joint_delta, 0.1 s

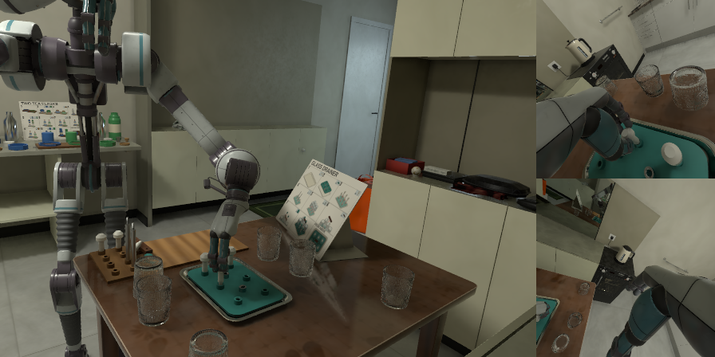R joints 107 13 -63 96 57 -109 70, 683 123 621, 0 0 -100, 100 0 0, 119, tips 21 -14 152, 30 130 154, 6 130 155. L joints 30 42 -11 93 53 -63 -15, 700 405 93, 1 0 -100, -91 41 -1, 19, tips 21 -38 153, 34 -78 155, 8 -77 154. Torso joints 537. Base. Camera 1634 207 572, -92 31 -24, 30 95 7

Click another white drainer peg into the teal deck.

R500499500499500501499500 L499498498494499505496485t502479494i498512496m500509497
